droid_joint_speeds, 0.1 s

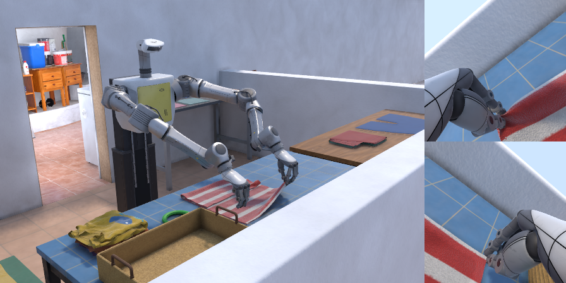R joints 83 33 -109 67 51 -36 86, 853 -135 78, 7 0 -100, 100 0 7, 0, tips 18 48 132, 27 57 136, 5 54 135, -11 55 131. L joints 75 39 -96 69 47 -40 75, 849 193 77, 7 0 -100, -100 0 -7, 0, tips 17 -41 135, 26 -54 136, 4 -52 136, -11 -51 131. Torso joints 747. Base. Camera 1906 -1326 810, -69 67 -28, 71 71 -3

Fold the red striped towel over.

[0.00, -0.12, -0.02, -0.21, 0.36, 0.08, -0.28, 0.74, -0.021, -0.147, 0.011, -0.011, 0.140, 0.011, -0.002, 0.122, 0.018, 0.000, 0.122, 0.000, 0.00, 0.00, 0.00, 0.00, 0.00, 0.00, 0.00, 1.00, 0.000, 0.000, 0.000, 0.000, 0.000, 0.000, 0.000, 0.000, 0.000, 0.000, 0.000, 0.000, 0.000, 0.000, 0.000, 0.00]
